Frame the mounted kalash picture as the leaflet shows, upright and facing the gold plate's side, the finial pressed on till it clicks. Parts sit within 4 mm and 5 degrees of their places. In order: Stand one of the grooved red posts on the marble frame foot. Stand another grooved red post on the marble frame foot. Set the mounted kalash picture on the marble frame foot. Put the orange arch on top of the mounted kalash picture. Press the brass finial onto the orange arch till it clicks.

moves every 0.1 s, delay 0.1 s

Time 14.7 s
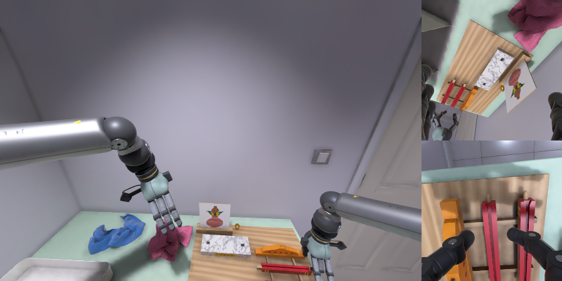C521 R603667339500600501493501400036t500471645i523599632m500525646r477601630e633560281 L464596342525596511461500592126t500576645i523426647m500426647r477426647e391520282

R499500499i500504496
hold
hold
hold
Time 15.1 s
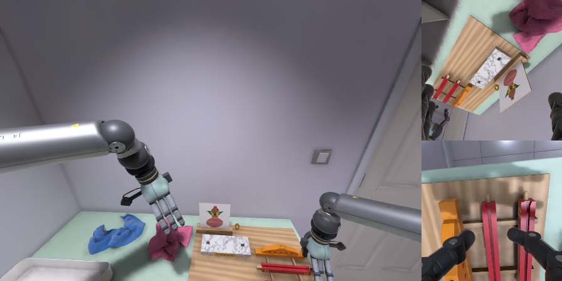C521 R603668339500600501493501400036t500472645i523599633m500525646r477601630e633560281 L464597342526596512456500590126t500576645i523426647m500426647r477426647e390521282

Ri500504496
hold
L498499497
Ri500504496
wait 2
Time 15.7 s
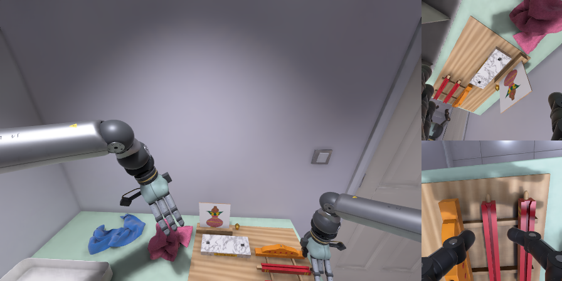C521 R603667339500600501493501400036t500472645i523598633m500525646r477601630e633560281 L464597341526596512456500590126t500576645i523426647m500426647r477426647e390521282

R500502499m500499500
R501506500t500503500i500503497m500494499r500499500
R501511500t500501500i500504496m500499500r500501499e496499508
R500516500t500502500m500497500e494502510
R500519501t500500501i500504496m500503500r500504496
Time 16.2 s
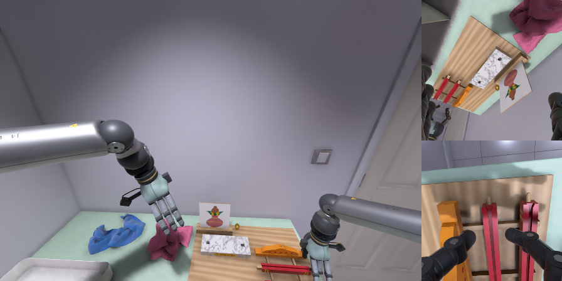C521 R603671340500600501493501400032t500473645i523597634m500522646r477599632e632561282 L464597342526596512456500590126t500576645i523426647m500426647r477426647e390521282

R500522500m500502500
R501520500500500499500e494513508
R500515499r500504496e496512505
R499510498t500500499r500504496
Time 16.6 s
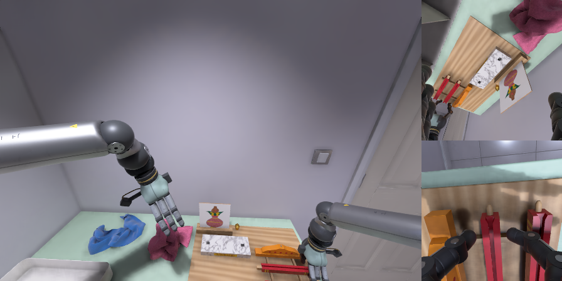C521 R604680340501600500493500400034t500473645i523597634m500524646r477599632e630565285 L464597341526596512456500590126t500576645i523426647m500426647r477426647e390521282

R499506499i500504497
hold
hold
Ri500504496
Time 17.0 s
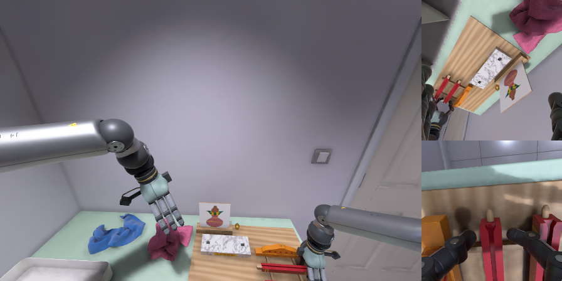C521 R604683340501600500493501400034t500473645i523598633m500525646r477599632e629566286 L464596341526596512456500590126t500576645i523426647m500426647r477426647e390521281

Rt500503500m500497500r500503497
Rt500504500m500496500
hold
Rt500504500m500496500
Rt500504500m500496500
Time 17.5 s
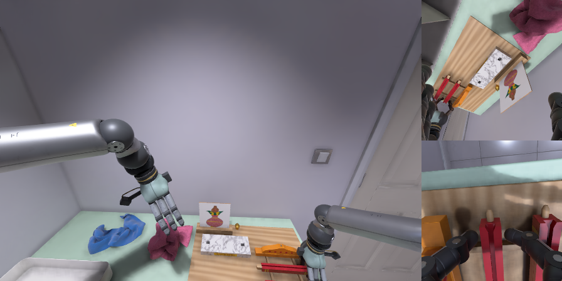C521 R604683340501600501493501400028t500476644i523598633m500521646r477599633e629566286 L464596341526596512456500590126t500576645i523426647m500426647r477426647e390521282

Rt500504500m500496500
Rt500504500m500496500
Rt500504500m500496500
Rt500501500m500499500
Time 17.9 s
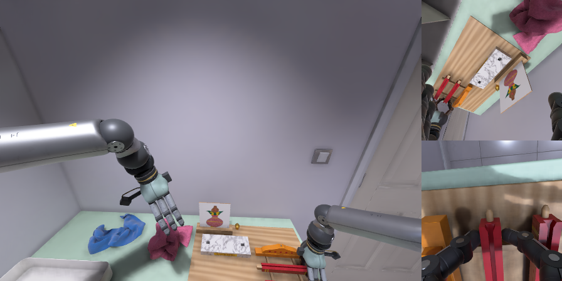C521 R604683340501600501493501400019t500480645i523598633m500517647r477599633e629566286 L464596341526596512456500590126t500576645i523426647m500426647r477426647e390521282

Rt500503499i500502498m500494498r500502498
R499497499i500499500r500499501
R498493499t500504499i500498502m500493498r500498502
R496484499i500498501r500498502
R494475499r500498502
R491466500
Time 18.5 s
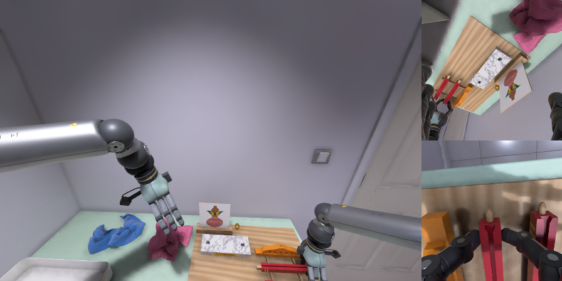C521 R603680340501600501493501400018t500480645i523594636m500517646r477596635e630565285 L464597341526596512456500590126t500576645i523426647m500426647r477426647e390521281

R487460500i500502499r500498501
R483456500
R478455501r500498501
R474457501i500501499r500496503e495484508
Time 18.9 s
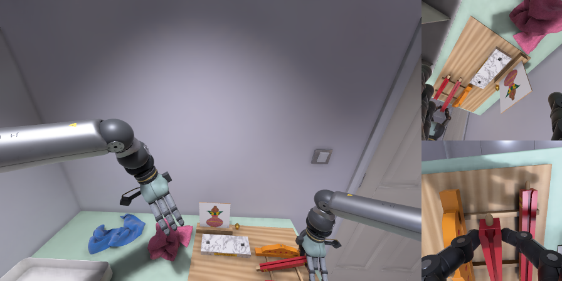C521 R598663341501600501493501400018t500480645i523592638m500516646r477593637e631560283 L464596341526596512456500590126t500576645i523426647m500426647r477426647e390521282

R468457501r500495503e491482513
R464461501e486477518
R460464502i500498501r500498501e482472521
R459465502i500497502r500498501e477467522
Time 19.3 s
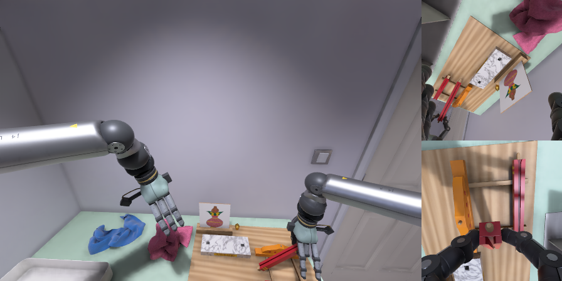C521 R585647342500600501493501400018t500480645i523593637m500516646r477588640e628553287 L464597342526596512456500590126t500576645i523426647m500426647r477426647e390521282

R459467501e475469521
R460465501i500496502e474470519
R465464501e475470515
R472463501e478469509
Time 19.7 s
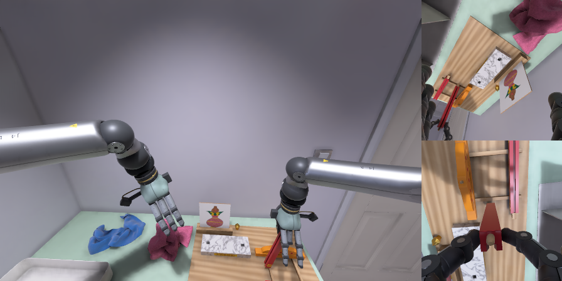C521 R568632343501600501493501400018t500480645i523590639m500516646r477587641e619539295 L464597341526596512456500590126t500576645i523426647m500426647r477426647e390521281

R480465500i500498501e482471503
R488471499e488479500
R494480499e493488500
R498489499
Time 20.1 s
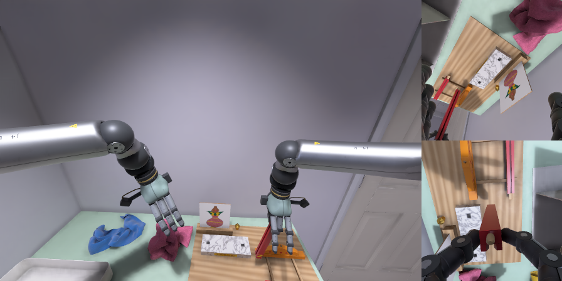C521 R558617343501600501493501400018t500480645i523587640m500516646r477587641e612527296 L464597341526596512456500590126t500576645i523426647m500426647r477426647e390521282

hold
hold
R499499499
hold
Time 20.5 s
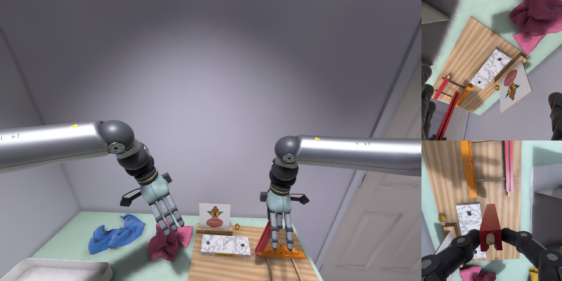C521 R558615343500600501493501400018t500480645i523586641m500516646r477587641e612526296 L464597341526596512456500590126t500576645i523426647m500426647r477426647e390521282

R498499502500500499500t500510496i500502499m500485494r500501499
R494501506t500519492i500501500m500473487
R487503514499500497500t500526487i500497502m500464479r500497501e474492516
R479505524499500494500t500525488i500494503r500495503e455486524
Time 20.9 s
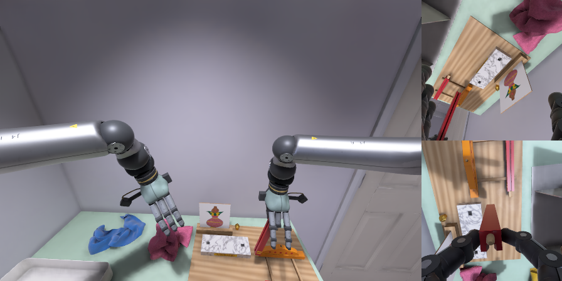C521 R557615345501600500493501400016t500481644i523588640m500515646r477587640e610526298 L464597341526596512456500590126t500576645i523426647m500426647r477426647e390521282

R473508532500500492500m500464479r500495503e443491530
R469511536500500492500i500495502r500496503e436500532
R472513533499501493500i500496502r500495502
R479515525500501494500
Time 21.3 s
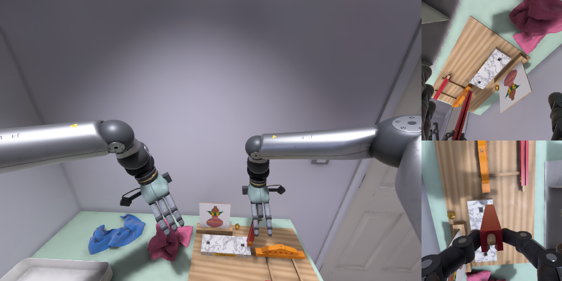C521 R546619358511599498493499400015t500482644i523582643m500515646r477582643e587522309 L464597341526596512456500590126t500576645i523426647m500426647r477426647e390521282

R487514515
R495511506501500499500
R500506500
R501502498
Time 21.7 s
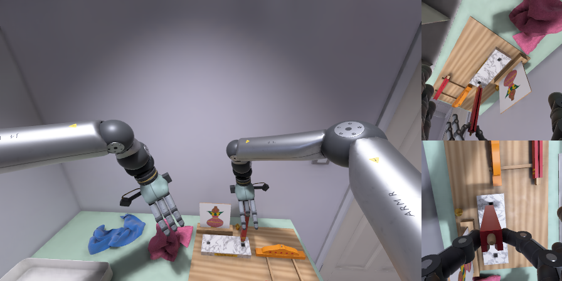C521 R540625366517599497492499400015t500482644i523579645m500515646r477578644e574526315 L464597341526596512456500590126t500576645i523426647m500426647r477426647e390521281

hold
R500500499
hold
hold
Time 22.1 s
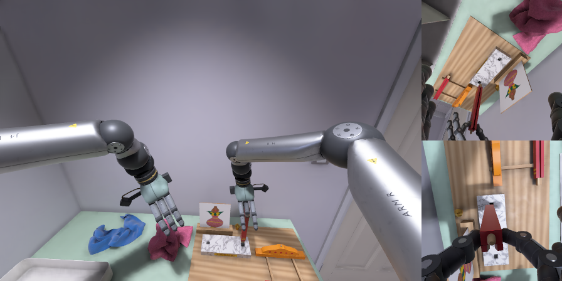C521 R540626366517599498492499400015t500482644i523579645m500515646r477578644e574527316 L464597341526596512456500590126t500576645i523426647m500426647r477426647e390521281

hold
R502499498
hold
hold
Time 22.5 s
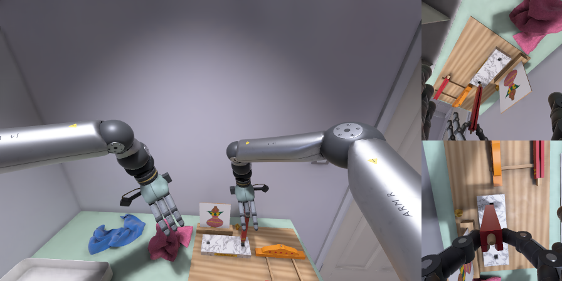C521 R541626366517599498492499400015t500482644i523579645m500515646r477578644e574527316 L464597341526596512456500590126t500576645i523426647m500426647r477426647e390521281

hold
R500500499499500500500
R500503499
R500506499498500499500
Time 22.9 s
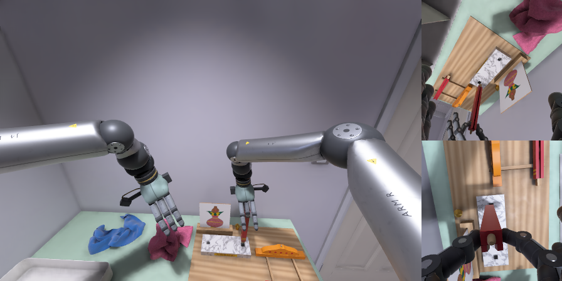C521 R540626366517599497492498400015t500482644i523579645m500515646r477578644e574527316 L464597341526596512456500590126t500576645i523426647m500426647r477426647e390521281

R501509499
R500510499
R500511499
R500510498
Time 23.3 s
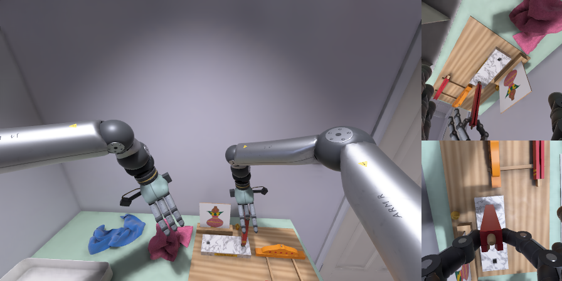C521 R540631366518598495492497400015t500482644i523579645m500515646r477578644e572530317 L464597341526596512456500590126t500576645i523426647m500426647r477426647e390521281

R501509498500500500500
R501507499
R500504499
R500501499
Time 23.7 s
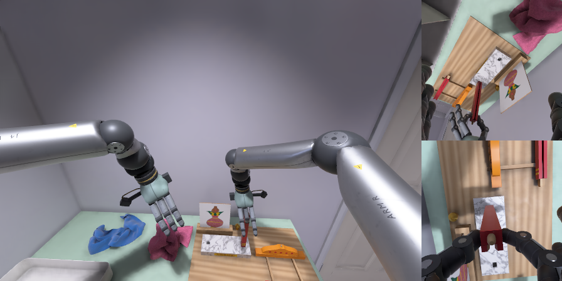C521 R541635366518598495492497400015t500482644i523579645m500515646r477578644e572533318 L464597341526596512456500590126t500576645i523426647m500426647r477426647e390521281

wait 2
Rt500513495m500480491
R500499499t500500501m500499500
Rt500499500m500501500
hold
Rt500499499
Ri500502499m500500499r500502499
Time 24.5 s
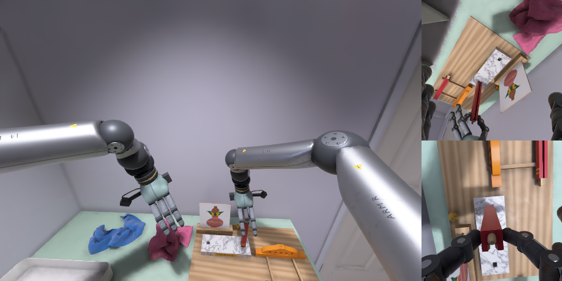C521 R540635366518598495492497400020t500480644i523579645m500518646r477578644e572533318 L464597341526596512456500590126t500576645i523426647m500426647r477426647e390521281

Rt500495500i500504498m500505500r500504498
R501498498t500497500i500510495m500504500r500510495
R501495498t500494500i500511494m500506500r500510495
R500489499t500495500i500513492m500505500r500511493
R501480498i500513491r500511493
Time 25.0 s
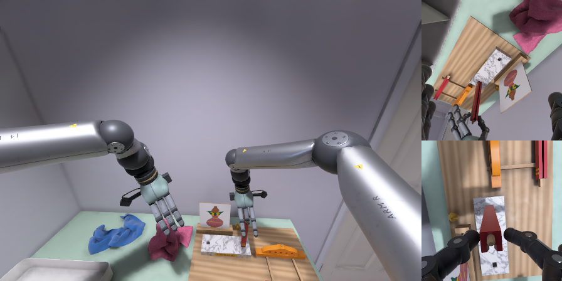C521 R541634366518598495492497400028t500477644i523587641m500522646r477586641e572532318 L464597341526596512456500590126t500576645i523426647m500426647r477426647e390521281

R504472497i500511492r500510493
R510469493500500501500i500507494
R518472488500500502500i500504497r500506495
R527484483501500503500i500502498r500505496
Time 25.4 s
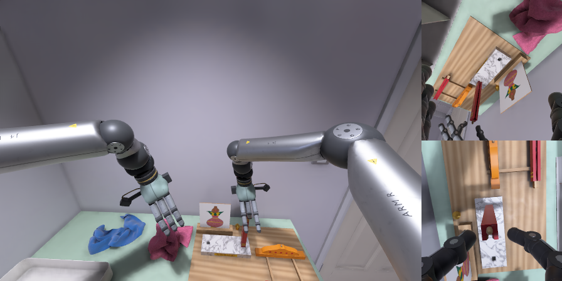C521 R543624365517598496492497400035t500473644i523601631m500526646r477597633e576526315 L464597341526596512456500590126t500576645i523426647m500426647r477426647e390521281

R534498478501500504500i500504496e542496484
R537513475500500504500e544504484
R537523474500500503500e544512484
R537529474501500503500e541517484
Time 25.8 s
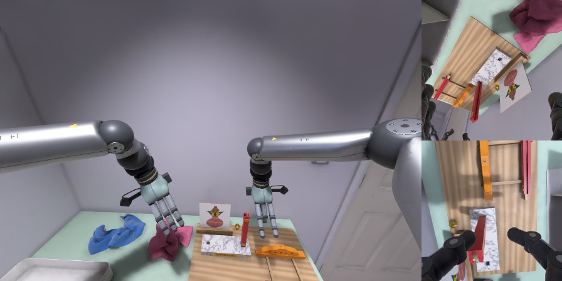C521 R555622357512599497492498400035t500473644i523600631m500526646r477602629e593524308 L464597341526596512456500590126t500576645i523426647m500426647r477426647e390521282

R536528475501500503500
R535528475501500503500e539524481
R536529474500500503500e540530478
R536529474501500503500e537530475
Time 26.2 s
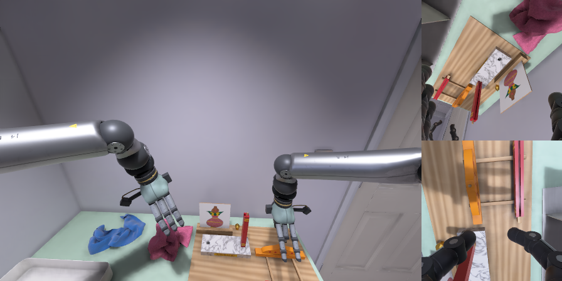C521 R573637345507600498492499400035t500473644i523600632m500526646r477602629e616536296 L464597341526596512456500590126t500576645i523426647m500426647r477426647e390521281

R536529474501500502500e537533471
R536529474501500502500e533532469
R535529474501500503500e529533466
R533529476501500503500e526534465
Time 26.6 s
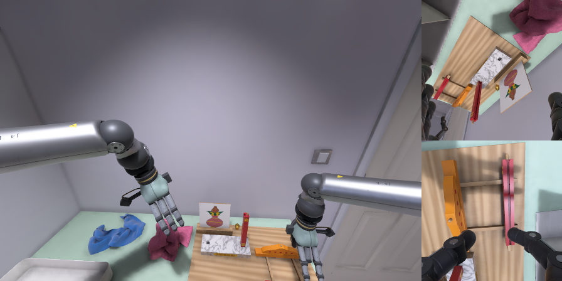C521 R587648336504600499492500400035t500473644i523600632m500526646r477602629e628546286 L464597341526596512456500590126t500576645i523426647m500426647r477426647e390521282

R531529478501500502500e520530468
R525527482501500501500e513522477
R517525487500500501500e508516486
R508518493
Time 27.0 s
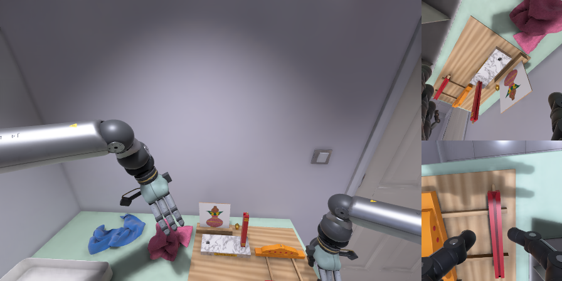C521 R600661327500600500492500400035t500473644i523600632m500526646r477602629e637559271 L464597342526596512456500590126t500576645i523426647m500426647r477426647e389521282

R502512497
hold
hold
R499499498
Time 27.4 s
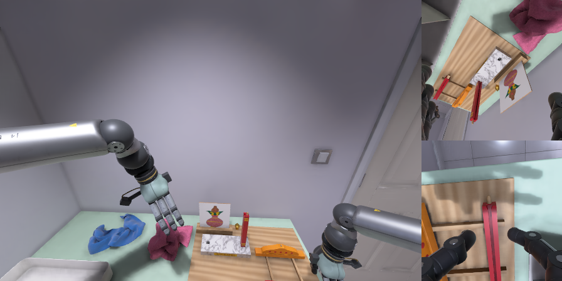C521 R602667325500600500493500400035t500473644i523600632m500526646r477602629e638561270 L464597342526596512456500590126t500576645i523426647m500426647r477426647e390521282

hold
hold
hold
R498498500
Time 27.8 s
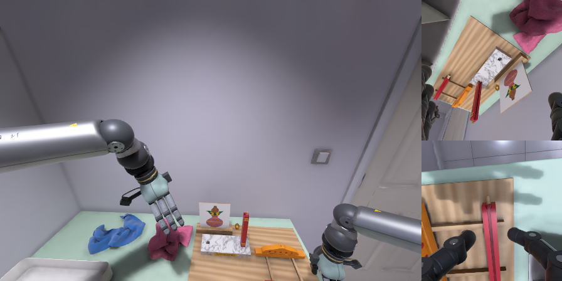C521 R602667325500600500492500400035t500473644i523600632m500526646r477602629e638561270 L464597342526596512456500590126t500576645i523426647m500426647r477426647e390521282

hold
hold
R499499499
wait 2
R499502499i500503497m500499500
R499506500t500503500i500501499m500494499r500497503
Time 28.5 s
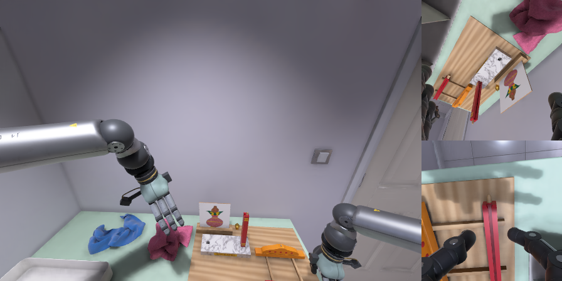C521 R602667325500600500492500400035t500473644i523600632m500526646r477602629e638561270 L464597342526596512456500590126t500576645i523426647m500426647r477426647e390521282

R500512500501500500500t500500501i500503497m500499500r500501500
R501517500t500501500i500503497m500498499r500500501
R501521500t500499501m500502501r500501499
R500522500
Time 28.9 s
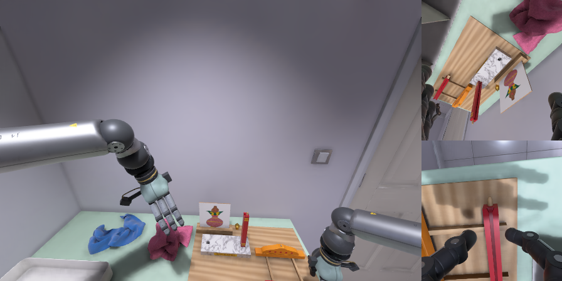C521 R602672325500600501492501400032t500473645i523599632m500523646r477602629e637562272 L464597342526596512456500590126t500576645i523426647m500426647r477426647e390521282

R499520499500500499500m500502501e495510508
R499516499
R499511498
R499506499
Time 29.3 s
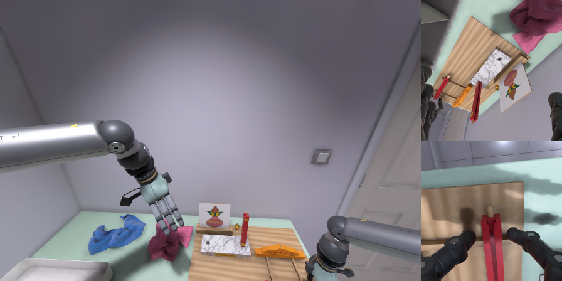C521 R603682325501600500492500400034t500473645i523599633m500525647r477603629e635566275 L464597342526596512456500590126t500576645i523426647m500426647r477426647e390521282

hold
R500500499
Rt500503500m500498500
Rt500506500m500495500
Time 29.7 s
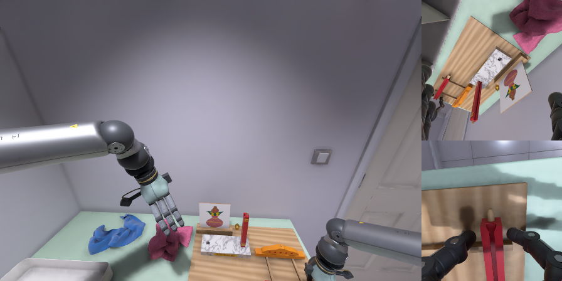C521 R603684326501600501493501400034t500473645i523599633m500525647r477603629e635566276 L464597342526596512456500590126t500576645i523426647m500426647r477426647e390521282

Rm500495500
Rt500506500m500495500
Rt500506500m500495500
Rt500506500m500495500
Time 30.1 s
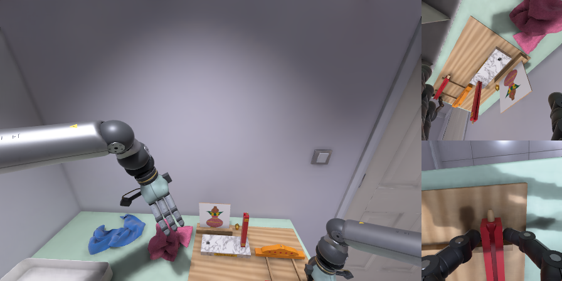C521 R603684326500600500493501400021t500480645i523599633m500519647r477603629e635566276 L464597342526596512456500590126t500576645i523426647m500426647r477426647e390521282

Rt500506500m500494500
Rt500503499m500496499r500499500
Rt500504498i500501499m500492497r500495504
R499495499i500499501r500494505
R498490500t500507498i500497502m500490497r500495504
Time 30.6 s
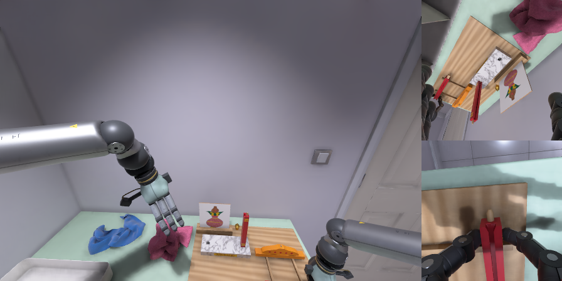C521 R603684326501600500493500400018t500481645i523598633m500517647r477600631e635566276 L464597342526596512456500590126t500576645i523426647m500426647r477426647e390521282

R496481501i500498502m500491497r500494505
R495473502i500498502r500494505
R493465503i500496503r500493505
R490460503i500498501
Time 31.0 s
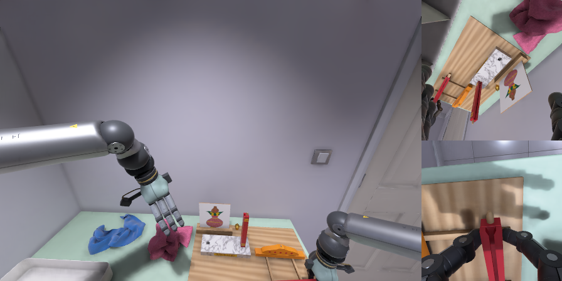C521 R601672327500600501492501400017t500482646i523594636m500517647r477592637e636564273 L464597342526596512456500590126t500576645i523426647m500426647r477426647e390521282

R486458504
R483457505500500500500r500497501
R480457505
R475458505
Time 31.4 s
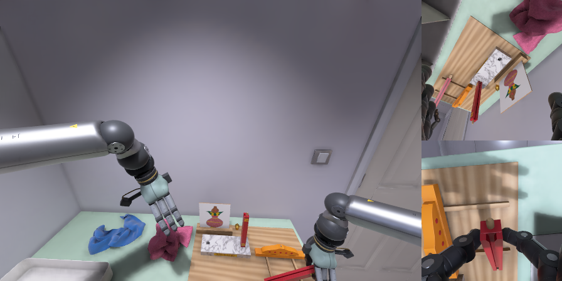C521 R595657329500600501492501400017t500482646i523589640m500517647r477588640e637561273 L464597342526596512456500590126t500576645i523426647m500426647r477426647e390521282

R471460505e488481520
R468462504e485473523
R468463503e483468522
R467463503e481464521
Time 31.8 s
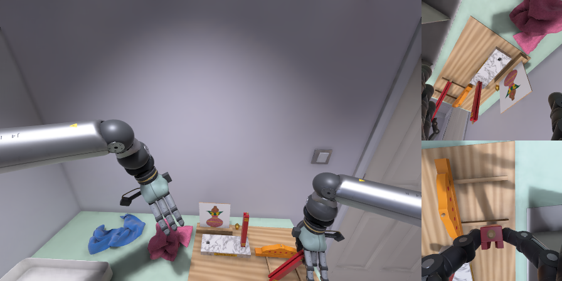C521 R581637331500600501493501400017t500482646i523589640m500517647r477587640e631549281 L464597342526596512456500590126t500576645i523426647m500426647r477426647e390521282

R471463501e480464517
R475462501e482465512
R482464500e485469506
R488468499e487473502
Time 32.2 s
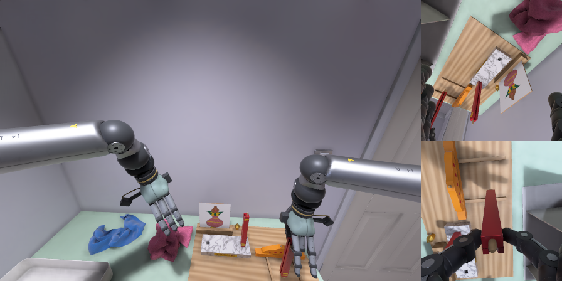C521 R571624332500600501492501400017t500482646i523589640m500517647r477587640e626538286 L464597341526596512456500590126t500576645i523426647m500426647r477426647e390521282

R493476499e491481500
R497485499
R499493499
hold
